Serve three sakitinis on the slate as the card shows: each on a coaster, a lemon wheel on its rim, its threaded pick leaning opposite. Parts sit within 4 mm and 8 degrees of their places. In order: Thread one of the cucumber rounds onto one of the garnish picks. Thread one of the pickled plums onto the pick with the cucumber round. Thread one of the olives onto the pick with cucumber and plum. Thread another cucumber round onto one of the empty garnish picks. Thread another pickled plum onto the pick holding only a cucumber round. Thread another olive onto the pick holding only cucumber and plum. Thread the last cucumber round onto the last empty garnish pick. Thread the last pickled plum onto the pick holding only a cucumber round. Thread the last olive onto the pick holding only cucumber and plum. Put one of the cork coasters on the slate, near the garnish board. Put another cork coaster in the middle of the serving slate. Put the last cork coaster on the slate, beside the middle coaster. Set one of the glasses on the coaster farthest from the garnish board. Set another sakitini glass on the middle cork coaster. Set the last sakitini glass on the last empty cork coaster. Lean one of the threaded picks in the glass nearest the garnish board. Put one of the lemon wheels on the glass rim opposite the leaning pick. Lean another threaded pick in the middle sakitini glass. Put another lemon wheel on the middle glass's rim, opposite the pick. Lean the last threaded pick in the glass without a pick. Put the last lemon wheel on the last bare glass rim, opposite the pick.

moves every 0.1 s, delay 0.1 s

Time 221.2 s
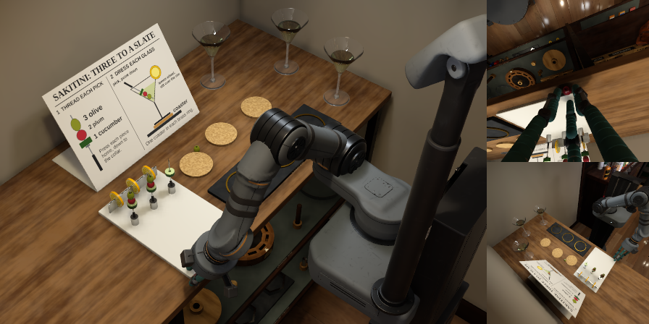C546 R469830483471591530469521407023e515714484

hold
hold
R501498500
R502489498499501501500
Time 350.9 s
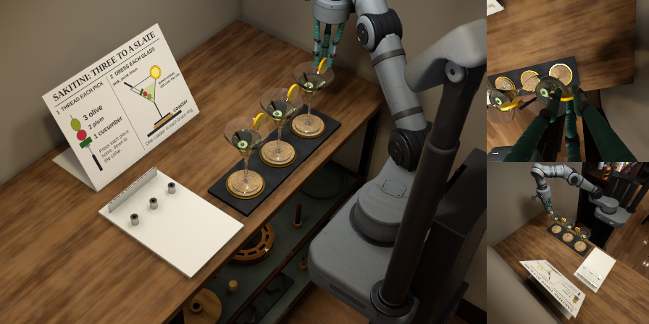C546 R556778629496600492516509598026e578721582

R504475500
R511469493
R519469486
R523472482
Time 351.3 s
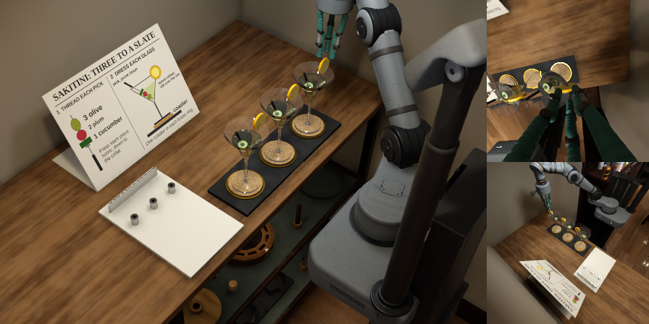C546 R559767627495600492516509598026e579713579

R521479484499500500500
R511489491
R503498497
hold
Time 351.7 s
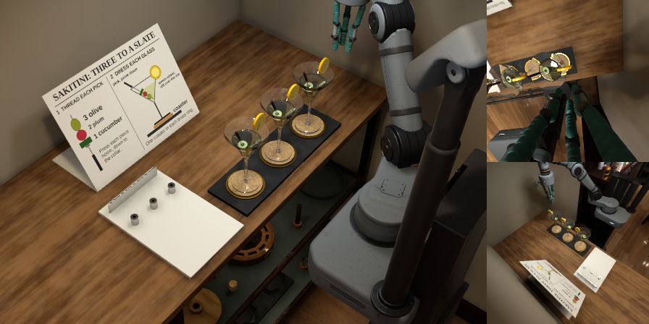C546 R566760622495600492516509598026e582709575

hold
hold
hold
hold
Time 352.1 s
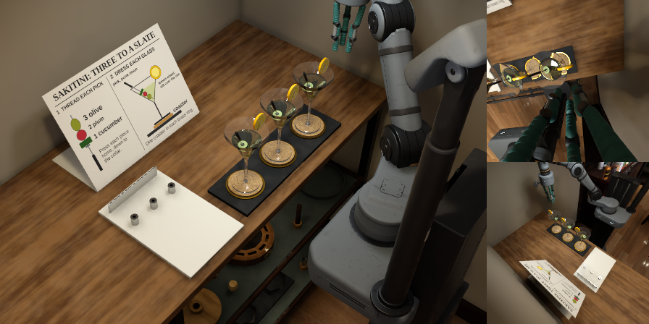C546 R566760622495600491516509598026e582709575

hold
hold
hold
hold
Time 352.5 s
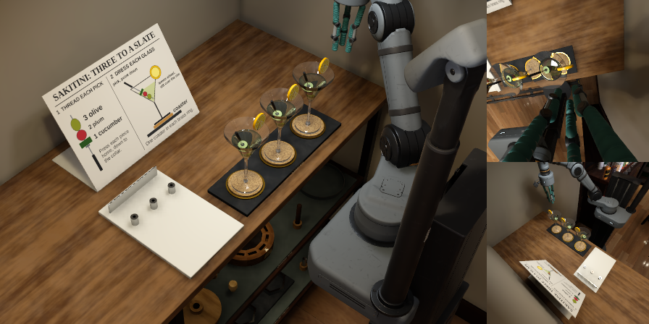C546 R566760622495600491516509598026e582709575

hold
hold
hold
hold
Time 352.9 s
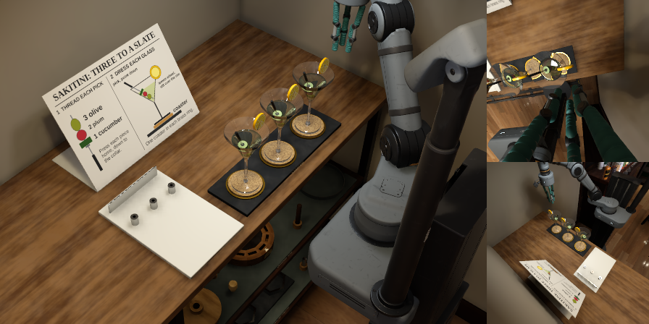C546 R566760622495600491516509598026e582709575

hold
hold
hold
hold
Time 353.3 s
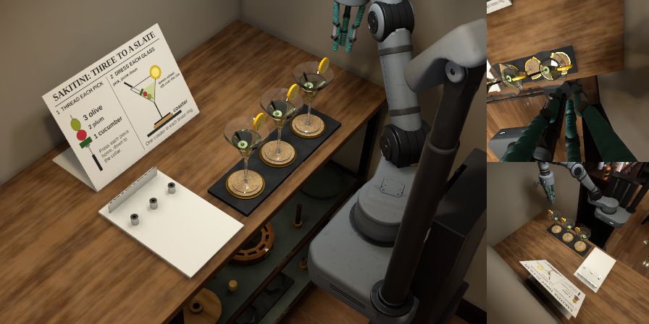C546 R566760622495600491516509598026e582709575

done
